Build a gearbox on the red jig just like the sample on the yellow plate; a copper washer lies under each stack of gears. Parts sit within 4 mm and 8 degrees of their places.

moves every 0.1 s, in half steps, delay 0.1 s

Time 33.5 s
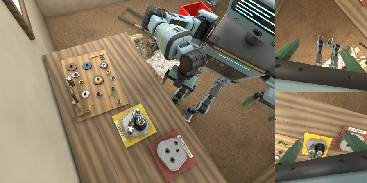C561 R558655338500600500582500442110e529613408 L646645309501600501418500557110e718606287

hold
R500494500e497506497 L500496500e497506497
R500482500e495514491 L500484500e491510490
R500468500e496510490 L500468500e487506488
R500456500499500502500e498500488 L500456500e485496489
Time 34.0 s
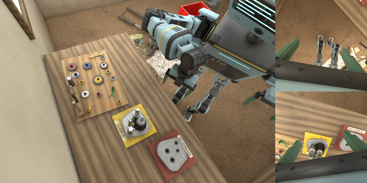C561 R558651338500600500582500442110e529614407 L646643309500600501418500557110e717607286

R502446501e503490488 L501448503499500502500e485488494
R502450501e503482493 L501450503e488480497
R500458500500500500500e504478495 L500456500e491474501
R500462500e504474500 L500462500e493472501
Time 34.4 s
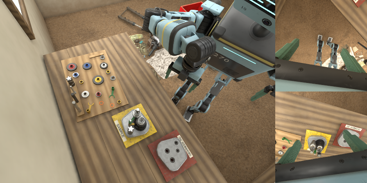C561 R559640339499600499582500442110e529612405 L646632309499600500418500557110e715605285

R500460500e505472498 L500460500498500499500e495472502
R500458500e507472499 L500460500e495472502
R502460501e506472500 L500462500e497472503
R500460500e508470501 L500460500e496472505
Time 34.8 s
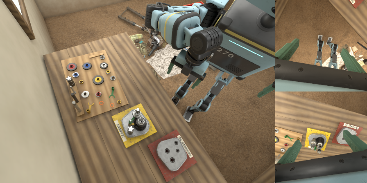C561 R558631339499600499582500442110e530606404 L646622309500600499418500557110e713598285

R500466500e508472501 L500464500e497476507
R501472498e509480499 L500472500503500499500e496484505
R499486497e510486502 L499484497e496492505
R499500497501500498500e506498500 L497498497e497502503
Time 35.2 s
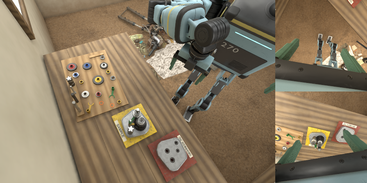C561 R559624339499600499582500442110e532600404 L646615309500600500418500557110e712593287

Le498508499
L500506500501500498500
R500492500
hold
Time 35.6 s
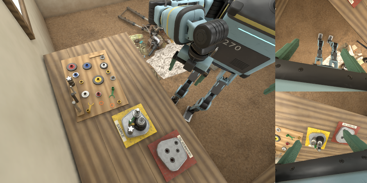C561 R558625338500600500582500442110e533600404 L646616308501600501418500557110e712594287

B501499501
B505496505
B511490512
B519483520
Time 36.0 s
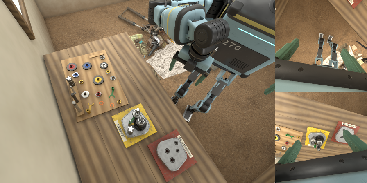C561 R558624337500600500582500443110e532600403 L646616308500600500417500556110e711594287

B526476527
B532472533
B535470536
B536469537
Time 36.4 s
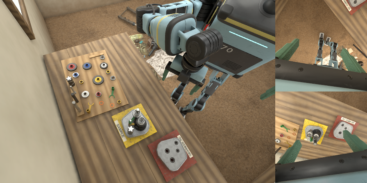C561 R549625324500600500587500450110e519600389 L639616303501600500413500549110e707594287

B536469537
B534471535
B529474531
B523479525
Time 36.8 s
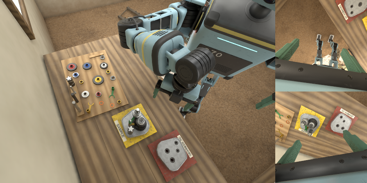C561 R540625305500600500592500460110e503600367 L632616294501600501408500539110e701594287

B517485518
B510492510
hold
hold
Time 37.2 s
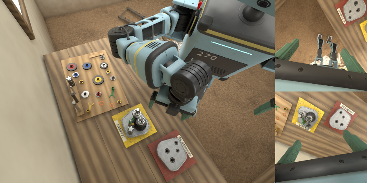C561 R536625297500600500594500465110e496600355 L629616291501600501406500534110e698594287

hold
hold
hold
hold
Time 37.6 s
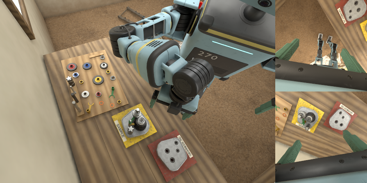C561 R537625298500600500594500465110e496600355 L630616291500600501406500534110e699594287

hold
hold
hold
R494502500500504500500
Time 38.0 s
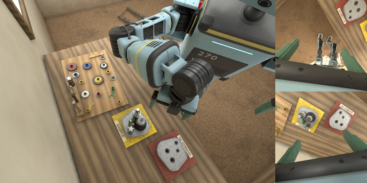C561 R537625298500600500594500465110e496600355 L630616291500600501406500534110e698594287

R487504501498510499500
R478508502497518497500
R466510503498526495500e478500528
R455514505496534494500e472498536
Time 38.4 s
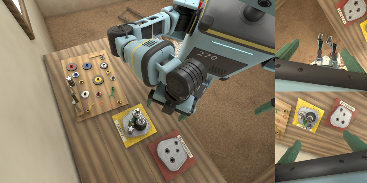C561 R533626298501600498589498455110e494601357 L630616291500600501406500534110e698594287

R448516507494540493500e469502544
R440518510494548493500e466506551
R431520515495554491500e465506559
R427524520494558489500e464506567
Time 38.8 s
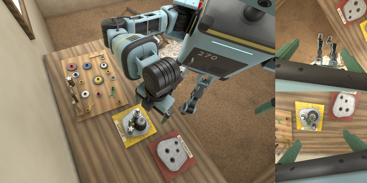C561 R521630300505600493569492428110e487601367 L630616291500600501406500534110e698594287

R420524526494564489500e465506576
R414528532495568487500e467510581
R414526536493572486500e471510587
R414530542493574484500e476510592
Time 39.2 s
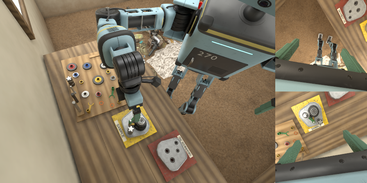C561 R503635306509598485525483405110e480603383 L629616291500600501406500534110e698594287

R411530550492576482500e481508600
R413530555492576482500e487508601
R417528559492576482500e494508599
R422530563493574480500e501512598
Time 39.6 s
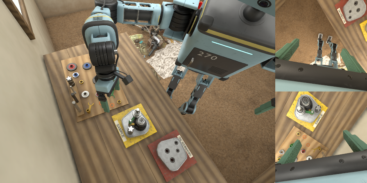C561 R484642318510596473466478409110e475605405 L629616291500600501406500534110e698594287

R428528566491572479500e507510598
R433526568491570479500
R442526569491566479500
R447522567490560481500
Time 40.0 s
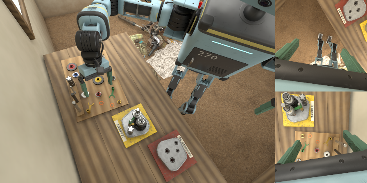C561 R468648332507592462420482442110e477607426 L629616291500600501406500534110e699593287

R453520563492556484500
R461520558493550484500e520510562
R468516552493544484500e523512555
R476512544493536486500e520510545
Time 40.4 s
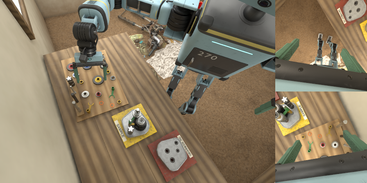C561 R459653346502589454402492481110e482608442 L630616291500600501406500534110e699594287

R480510537494530489500
R484510528495522491500
R490508520498516495500
R494502510
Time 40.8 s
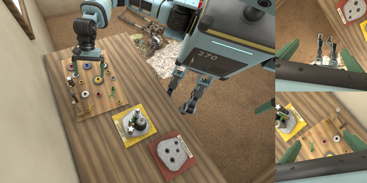C561 R455655354498587450400500503110e486610452 L629616291500600501406500534110e698594287

R498500504500502500500
hold
hold
R503510497500502500500
R506522491503506499500
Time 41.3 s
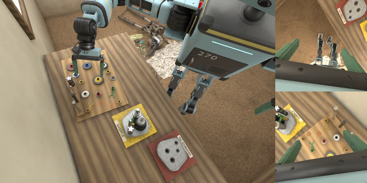C561 R454655354498587450400500504110e487610452 L630616291500600501406500534110e698594287

R506538490507514499500
R509552489512522498500
R509556489516528498500
R506552490516532498500
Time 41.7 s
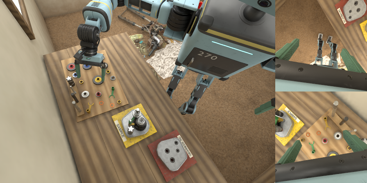C561 R456663352494589455401501515110e485609449 L630616291500600501406500534110e698594287

R506550491514532497500
R507548492515532495460
R507546492516532493460
R507544492514532493460
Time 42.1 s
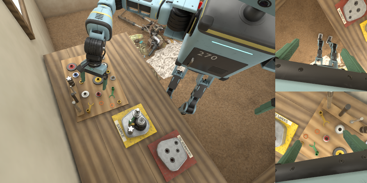C561 R457675350487594468408500539108e481609441 L630616291500600501406500534110e698594287

R505544493514532493460
R505544493515532491467
R507544494513532490500
R507546492513532490500
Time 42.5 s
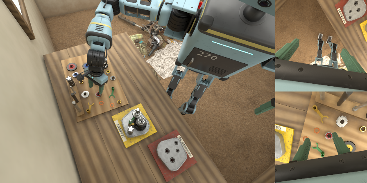C561 R459686348487598484422500562046e477611429 L630616291500600501406500534110e698594287

R509548493513532490500
R508548490511532489500
R509552489510530487500
R511556489508530486500e495510448
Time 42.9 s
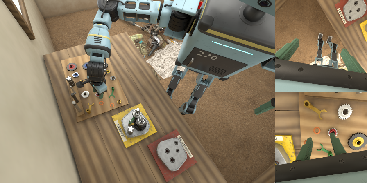C561 R460696347493600495440500580046e476614418 L630616291500600501406500534110e698594287

R510556491506524490500e497510454
R506548490505516493500
R507540494502510496500
R503528497
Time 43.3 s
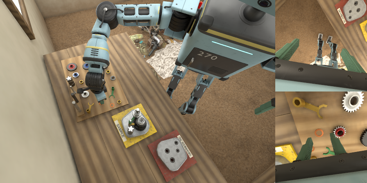C561 R463708344500600500453500588046e476617410 L630616291500600501406500534110e698594287

R501514498
hold
hold
hold
